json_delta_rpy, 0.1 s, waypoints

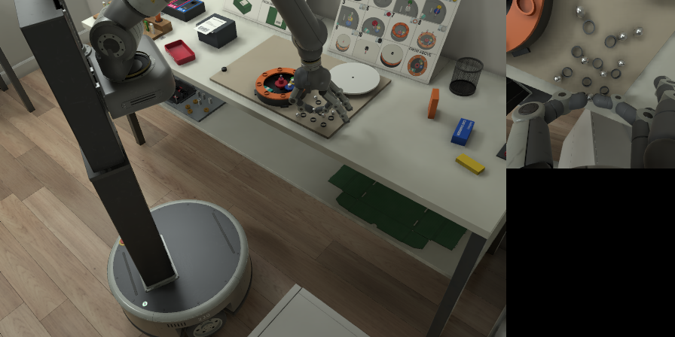R 565 -163 896, 5 -4 -100, 75 -66 6, 7, tips 0 -17 158, 30 107 170, 0 14 160, -30 106 170. Base. Camera -29 -1152 1847, 24 65 -72, 90 -43 -9

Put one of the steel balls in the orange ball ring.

{"arm": {"position": {"x": 9.3, "y": 78.0, "z": 10.1}, "rotation": {"roll": -0.6, "pitch": -0.3, "yaw": 0.0}, "grip": 0.00, "thumb": {"thumb_x": 0.0, "thumb_y": 6.2, "thumb_z": -3.3}, "index": {"index_x": 0.0, "index_y": -9.0, "index_z": 5.3}, "middle": {"middle_x": 0.0, "middle_y": -9.4, "middle_z": -4.7}, "ring": {"ring_x": 0.0, "ring_y": -11.4, "ring_z": 5.6}}}
